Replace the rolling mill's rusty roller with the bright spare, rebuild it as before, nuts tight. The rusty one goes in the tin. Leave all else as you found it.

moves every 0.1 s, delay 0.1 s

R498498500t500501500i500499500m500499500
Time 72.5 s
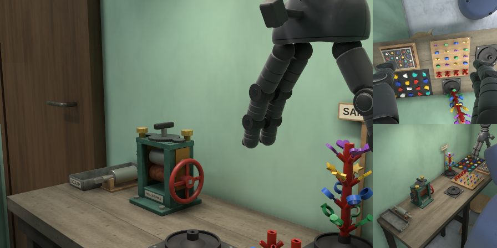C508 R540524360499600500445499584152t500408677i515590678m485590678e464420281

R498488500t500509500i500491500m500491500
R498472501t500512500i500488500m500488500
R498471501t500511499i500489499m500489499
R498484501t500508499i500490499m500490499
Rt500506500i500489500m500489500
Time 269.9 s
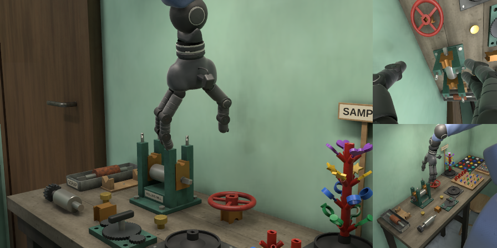C508 R507540473505596527411517458120t500428677i515571678m485571678e499428343

R505507495504474489500e513521478
R506506495504475488500e514523478
R506507494503475488500e509517480
R505508494503475487500e504511482
R504507495503475487500e508519479
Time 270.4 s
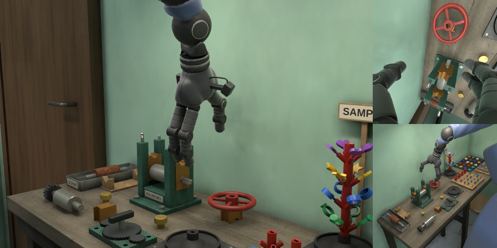C508 R511545471509593537446535424121t500427677i515571678m485571678e503436332

R504506495503475486500e513528478
R507507494502475485500
R506508495502475485500
R505507496502476485500
R505507495502477484500e506522479
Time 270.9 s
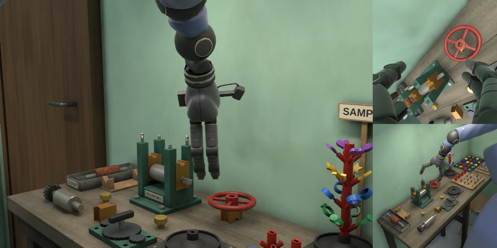C508 R515549468512588547497547412121t500427677i515571678m485571678e507445322

R505507494502477484500e508529477
R506508494501477484500e507526478
R506507495501478483500e504520480
R505507496501478482500
R505507495501478481500e506530477
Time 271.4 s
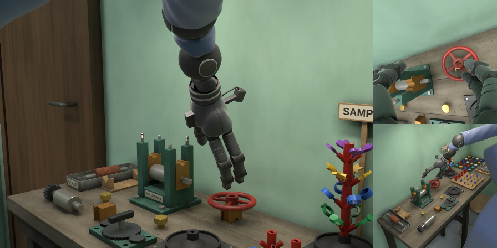C508 R519554465515581556552541426121t500427677i515571678m485571678e510457311

R505507494501478481500e505532476
R506508493501479481500
R506507495501479480500
R505507495500480480500
R505508495500480480500
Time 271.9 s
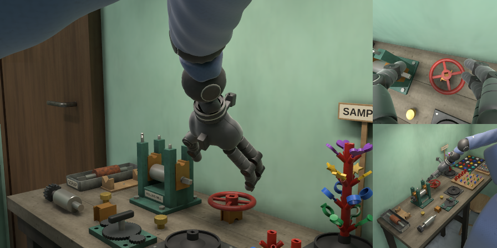C508 R523559462518574565588517456121t500427677i515571678m485571678e511469300

R505511496500482481500
R504514496500485483500e500517486
R502509497500491489500
hold
hold
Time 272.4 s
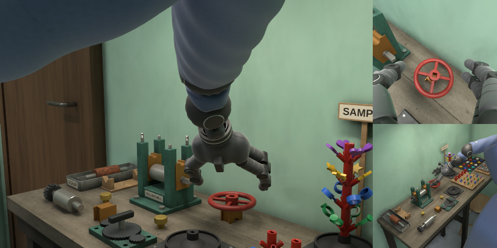C508 R525564461520569570598491480121t500427677i515571678m485571678e511474296

hold
R499512500
R500524500
R500524500
R499516500e503509500
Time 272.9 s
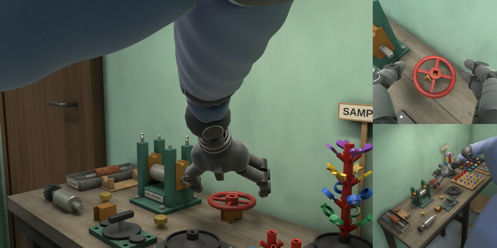C508 R525570461520569570598491481121t500427677i515571678m485571678e512478296

R498507500
hold
hold
Rt500506500i500496500m500496500
Rt500513500i500489500m500488500
Ri500489500
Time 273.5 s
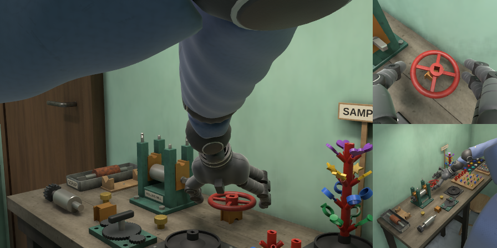C508 R525574460520569570598491480119t500429677i515570678m485570678e513479297

Ri500489500m500488500
Rt500492500i500488500m500502500
Ri500488500
Ri500488500
Rt500508500i500498500m500494500
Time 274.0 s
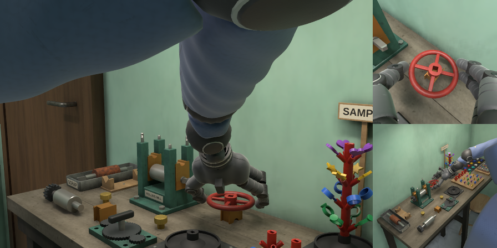C508 R525574460520569570598491480104t500431677i515550678m485564678e513479297

Rt500523500i500492499m500483500
Rt500511500i500496500m500494500
Rm500496500
Rt500515499i500491499m500485500
Rt500527498i500483497m500476500
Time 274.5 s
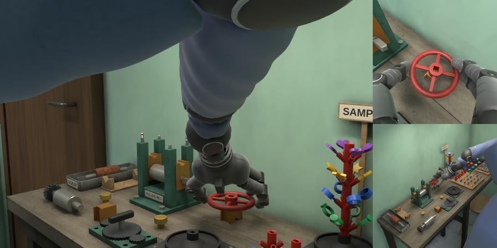C508 R525574461520569570598491480091t500439677i515543678m485563678e513479297

Rt500529497i500483496m500473499
Rt500531496i500485496m500468497
Ri500491498m500464497
Rm500462497
Ri500497500m500460497
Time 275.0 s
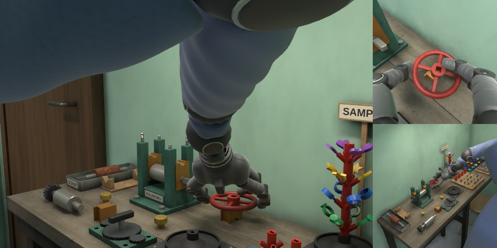C508 R525575460520569570598491480077t500445676i515523674m485567677e513479297

hold
hold
hold
R498497500
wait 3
R498482500500501502500
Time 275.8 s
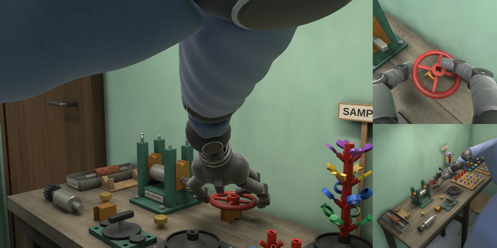C508 R525574460520569570598491480076t500445676i515521674m485566678e513479297

R497469501500503507500
R495470503501511520500e498499496
R493481504500519533500e503505503
R492489504499523540500e504502508
R491493505497524541500
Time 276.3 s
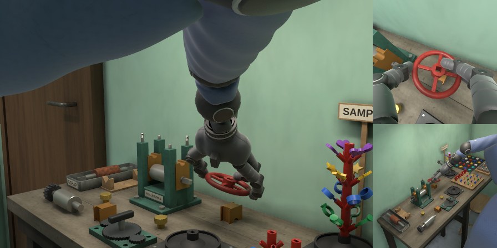C508 R523564461509574567589525461076t500445676i515521674m485566678e513478297

R490496506495526541500
R490498506492527541500
R491498505490528541500e508504517
R491499505488528541500e509506518
R491499505486528540500e509507520
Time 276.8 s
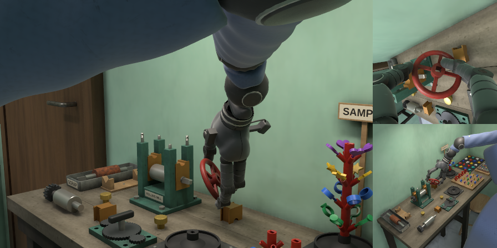C508 R518563464481579558520561423076t500445676i515521674m485566678e516478305

R490499506483528538500
R490500506480528538500
R491500506479527537500
R492507505481523531500
R493515503484517524500e509518516
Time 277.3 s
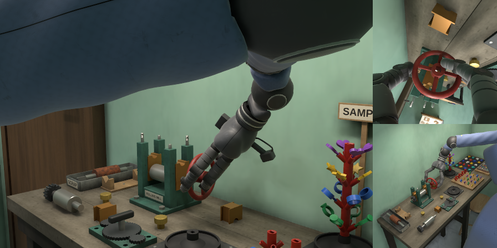C508 R512565467452575546442512420076t500445676i515521674m485566678e522486318

R495514502490510514500e506513511
R497505501496504505500e502505505
R498499500
hold
hold
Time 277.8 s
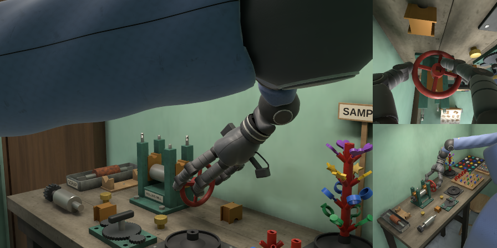C508 R511569467447572544434496425076t500445676i515521674m485566678e523488320

hold
hold
R500499500
hold
R499499500
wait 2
R497497501499499498500
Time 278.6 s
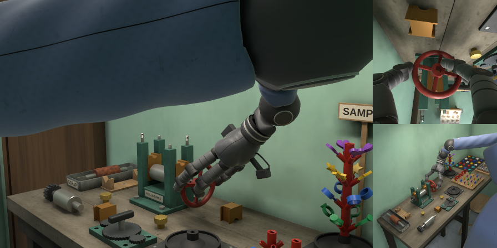C508 R511569467447572544434497425076t500445676i515521674m485566678e524489321

R496497502499499496500
R496497502
hold
hold
hold
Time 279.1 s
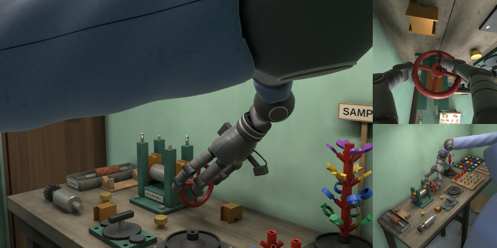C508 R510569467449575543435498424076t500445676i515521674m485566678e523487321

Ri500498499m500459497
R497498502
R495498503
R495498504
R495498504
R495498504
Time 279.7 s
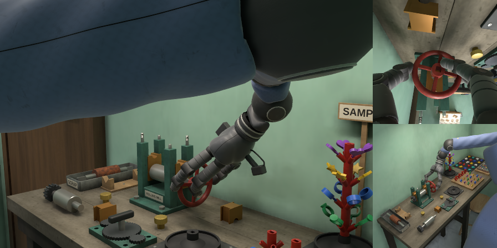C508 R509569468449575543435498424076t500445676i515520673m485566678e524487322

R495498504
R495498504
R495498504
R496497504
R496497504
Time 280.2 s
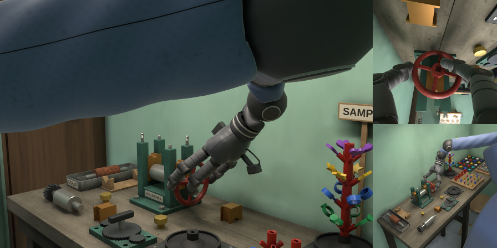C508 R507569470449575543435498424076t500445676i515520673m485566678e524487324

R495498504
R495498504
R495498504
R495498504
R495498504
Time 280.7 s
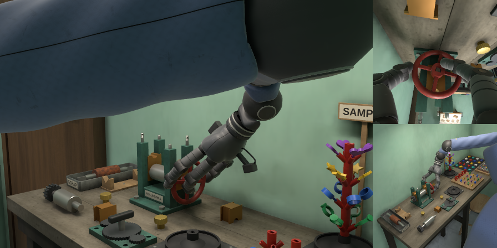C508 R505569473449575543435498424076t500445676i515520673m485566678e524488325

R496498504
hold
R498498501
hold
R498498501
Rt500521498m500469499
Rt500507500i500499500m500489501
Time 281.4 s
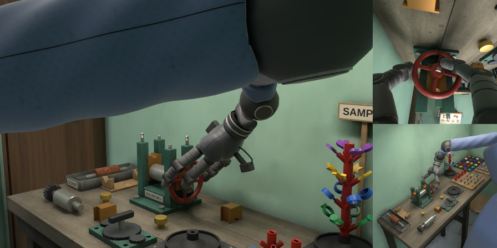C508 R504569474449575543435498424076t500445676i515520673m485567678e525488326

Rt500499500i500501500m500501500
Rt500498500i500502500m500502500
Rt500497500i500504500m500503500
Rt500496500i500505500m500503500
Rt500489500i500528503m500511500
Rt500485500i500547504m500515500
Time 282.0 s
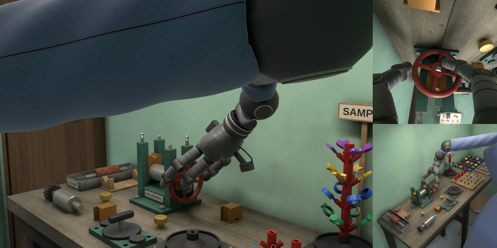C508 R504569474449575543435498424091t500438677i515529674m485573678e525488327

Rt500490500i500543502m500510500
Ri500525501m500501500
R498499500499500499500i500508500m500495500
Rm500494501
R498499501500500500500m500494500
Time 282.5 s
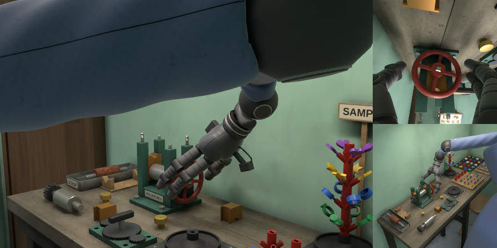C508 R504569474449575542435498424124t500428677i515571678m485579678e525488327

R499499500m500493500
Rm500493500
hold
hold
R499484501
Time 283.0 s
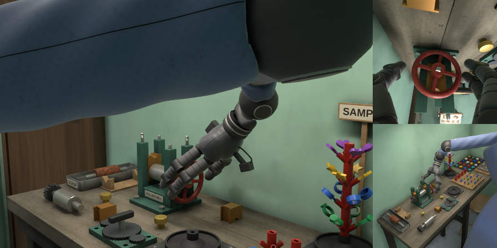C508 R504569474449575542435498424120t500428677i515571678m485571678e525488327

R499469500e496485498
R498462500
R498463500
R499464501
R499464501
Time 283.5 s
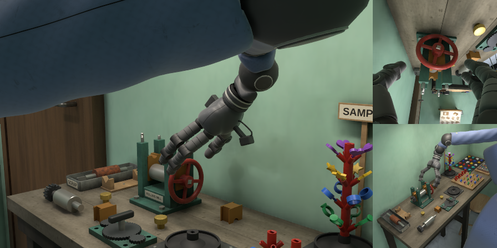C508 R504553474449575542434498425120t500428677i515571678m485571678e523481326

R498464500
R495464501499500499500t500502500i500495500m500496500e495482501
R484472503497500497500t500510500i500487500m500488500e495480505
R470481504495500495500t500510500i500487500m500488500e495479510
R461494505493501493500t500509500i500487500m500488500e496481514
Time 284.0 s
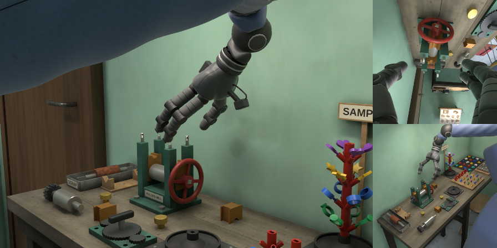C508 R500537474452578540434498425107t500434677i515563678m485563678e520472326

R457504506492501492500t500506500i500487500m500488500e497481520
R456509506491501492500t500505500i500487500m500488500e497482524
R455509506491501492500t500506500i500488500m500488500e497482528
R456509506492501492500t500508500i500488500m500488500e496481530
R455508506492501492500t500509500i500495500m500490500e494479534
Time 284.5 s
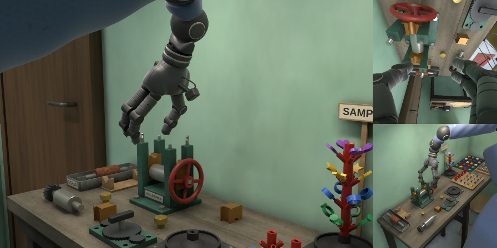C508 R475541477467590528432498427075t500445677i515542678m485544678e517458341

R455509506492501492500t500511500i500495500m500495500e493480538
R455509506492501492500t500512500m500496500e491479542
R456509506492501492500t500501500i500499500m500499500e488478545
R455510506492501492500t500506499i500493499m500493499e485478549
R455509506492501492500t500504500i500499500m500499500
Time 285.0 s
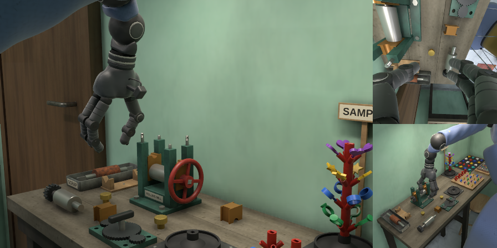C508 R455546479481597516430498429059t500456677i515538678m485538678e512448360

R455509505492501491500
R455510505492501492500t500505500i500498500m500498500
R458512505492501492500t500502500i500501500m500501500
R466518505494501494500
R476524504496501496500e486501539
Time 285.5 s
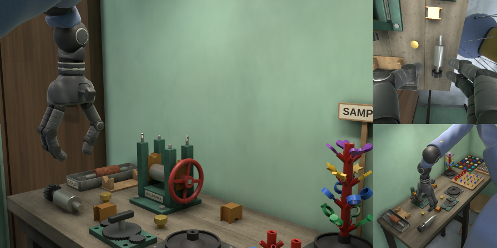C508 R431554481498600502428500431051t500462677i515536678m485536678e497437395

R487528501498501498500
R494529500499500499500
R498530500
R499527501
R499517500
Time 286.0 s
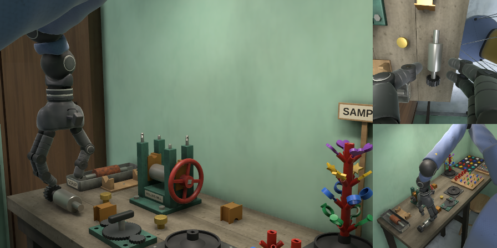C508 R428570481500600500428499431051t500462677i515537678m485536678e497444406

hold
hold
hold
R499512501e502507505
R499525502500501500500e504515510
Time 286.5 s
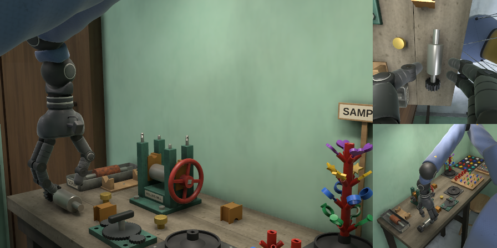C508 R428572481500600500428500431051t500462677i515537678m485536678e498445407

R498525502
R499518501
R499508500
hold
hold
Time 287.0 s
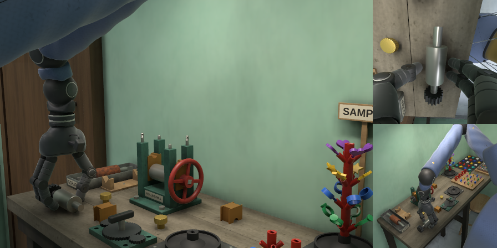C508 R428582481500600500427499431051t500462677i515537678m485536678e499451411

Rt500504500i500497500m500496500
Rt500512500i500489500m500488500
Ri500489500
Rt500503500i500498500m500498500
Rt500511496i500492498m500491497
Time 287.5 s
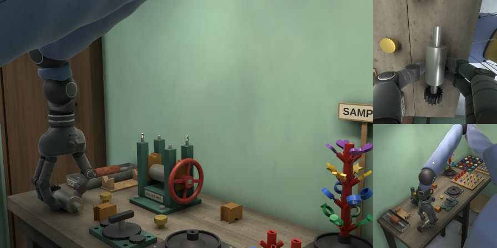C508 R428581481500600500427500431036t500470677i515530678m485529679e499451411

Rt500524490i500483494m500482493
Rt500530486i500477492m500475491
Rt500530486i500477491
Rt500532486i500475491m500473491
Ri500474491
hold
Rt500531486
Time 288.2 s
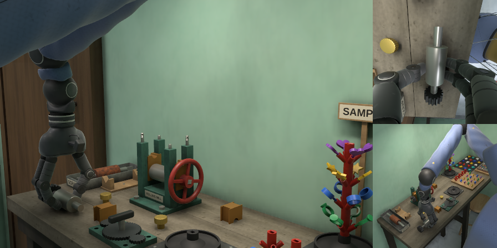C508 R428582481500600500427500431032t500473675i515528677m485528678e499451411

hold
hold
hold
R498497500
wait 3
R498482500
R498468500
R498460500
R499457500e493476482
